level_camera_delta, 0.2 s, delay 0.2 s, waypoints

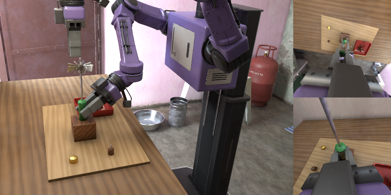R -179 424 808, -69 50 -53, -61 0 79, 21. L -188 224 783, 0 100 0, -36 0 93, 19. Base. Camera 521, 2 41 91, 100 -5 0

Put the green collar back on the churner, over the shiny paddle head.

R500501500500500499479 L502501508501499501495 B500500500
